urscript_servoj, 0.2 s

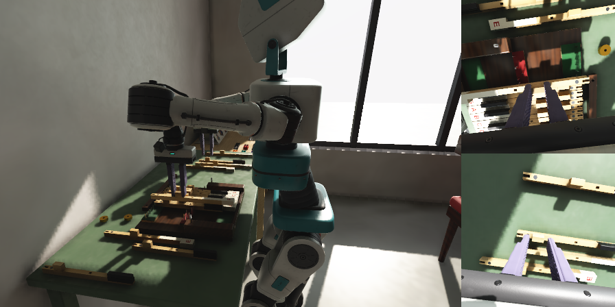R joints 77 69 -85 104 -96 84 -57, 431 -371 59, 0 0 -100, -100 -2 0, 36. L joints 106 39 -112 118 -85 73 -12, 382 145 101, 0 0 -100, 100 3 0, 25. Torso joints 357. Base. Camera 47 871 525, 19 -92 -34, -98 -20 -1
servoj([1.3377, 1.2103, -1.4882, 1.8122, -1.6829, 1.4575, -0.9897]) # right
rq_move(184) # right
servoj([1.8479, 0.6772, -1.9628, 2.0673, -1.4770, 1.2796, -0.2052]) # left
rq_move(205) # left
set_torso([0.357])
set_base([0.000, 0.000, 0.0000])

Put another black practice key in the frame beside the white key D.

servoj([1.3177, 1.2040, -1.4966, 1.8055, -1.6970, 1.4333, -0.9875]) # right
servoj([1.8192, 0.6641, -1.9758, 2.0594, -1.5077, 1.2593, -0.1935]) # left
rq_move(225) # left
set_base([0.000, 0.000, -0.0001])
